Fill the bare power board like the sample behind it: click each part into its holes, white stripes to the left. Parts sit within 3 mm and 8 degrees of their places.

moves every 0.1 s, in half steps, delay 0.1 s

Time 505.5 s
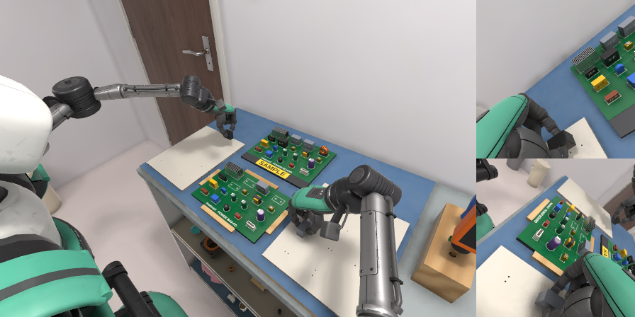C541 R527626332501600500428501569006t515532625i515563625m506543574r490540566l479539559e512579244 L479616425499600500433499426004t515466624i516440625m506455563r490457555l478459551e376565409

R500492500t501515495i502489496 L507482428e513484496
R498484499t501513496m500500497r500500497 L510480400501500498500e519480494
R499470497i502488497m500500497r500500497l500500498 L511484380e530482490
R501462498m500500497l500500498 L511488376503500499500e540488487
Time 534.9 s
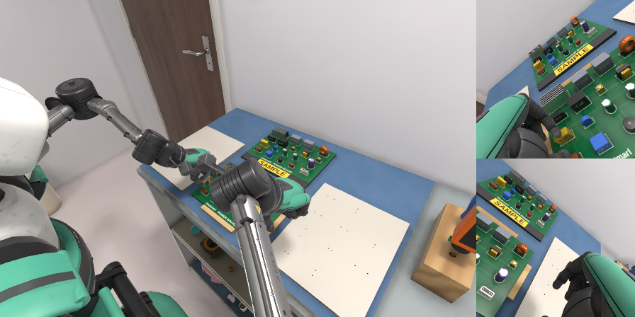C541 R511606326501600500569500572025t515519624i515574625m506543575r490540566l478539559e505571225 L465622374504600502432505427012t515473624i515436625m507456574r490460566l478461560e380566409

L498472508500498500500t500507500i499474500e494484499
L493460510i500494499e487482500
L477456515i501509499e470480503
L464456522496500503500i501513500
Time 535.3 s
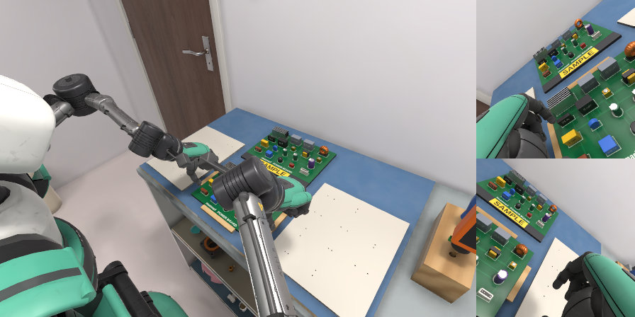C541 R512606326501600500569500572025t515519624i515574625m506543575r490540566l478539559e505571225 L463615376504600503433505426029t515480624i514416626m506456574r490460566l478461560e376563409

L456458529496500504500
L454464533
L457470532498500504500
L462476526498500504500
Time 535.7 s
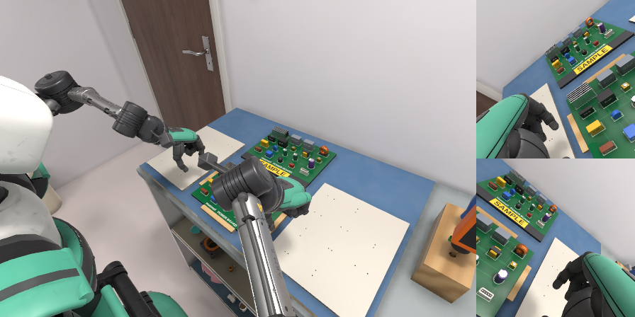C541 R512606326500600500569500572025t515519624i515574625m506543575r490540566l478539559e505571225 L454607382502600501432502426025t515481624i515425626m507456574r490460566l478461560e364561410

L473484518498500504500
L485490513
L495494506
hold
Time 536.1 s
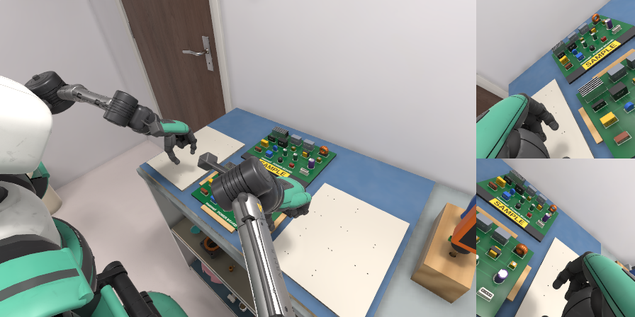C541 R512606326501600500569500572025t515519624i515574625m506543575r490540566l478539559e505571225 L450605385501600500432501426025t515481624i515425626m507456574r490460566l478461560e358561410

hold
hold
L498502499
hold
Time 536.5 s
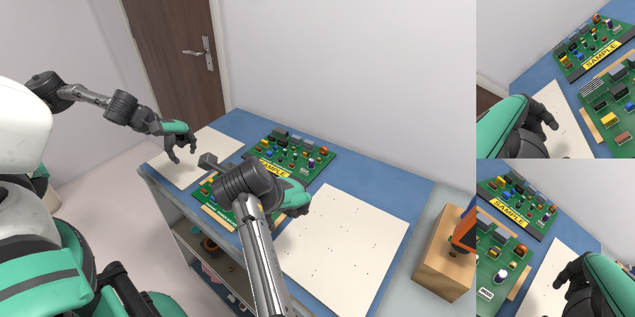C541 R512606326501600500569500572025t515519624i515574625m506543575r490540566l478539559e505571225 L450605385500600500432500426025t515481624i515425626m507456574r490460566l478461560e358561410

hold
hold
hold
hold
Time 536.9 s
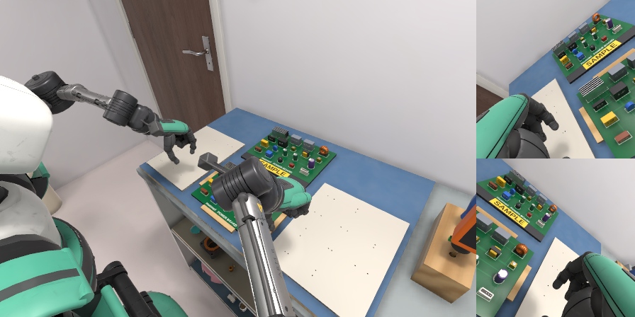C541 R512606326501600500569500572025t515519624i515574625m506543575r490540566l478539559e505571225 L450605385500600500432500426025t515481624i515425626m507456574r490460566l478461560e358561410

done
